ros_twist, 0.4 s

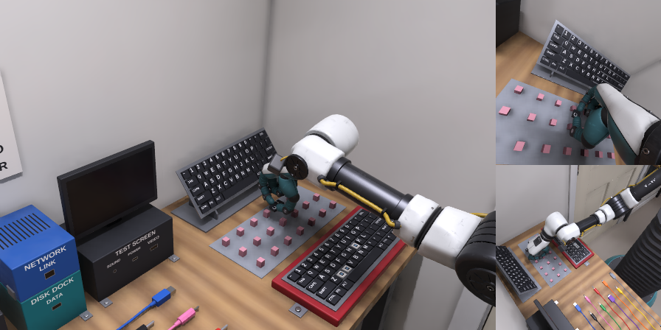R 560 -444 835, 0 0 -100, 94 -33 0, 4, tips 18 32 107, 18 59 108, 6 44 68, -10 41 61, -22 40 55. Base. Camera 202 226 1360, 47 -73 -49, -82 -56 5

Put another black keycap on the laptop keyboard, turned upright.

twist: {linear: {x: -0.108, y: 0.037, z: 0.011}, angular: {x: 0.00, y: -0.02, z: -0.71}}
gripper: {position: 0.001}
thumb: {thumb_x: 0.000, thumb_y: 0.000, thumb_z: 0.000}
index: {index_x: 0.000, index_y: 0.000, index_z: 0.000}
middle: {middle_x: 0.000, middle_y: 0.000, middle_z: -0.003}
ring: {ring_x: 0.000, ring_y: 0.000, ring_z: 0.000}
little: {little_x: 0.000, little_y: 0.000, little_z: 0.000}
cmd_vel: {linear: {x: 0.000, y: 0.000}, angular: {z: 0.000}}
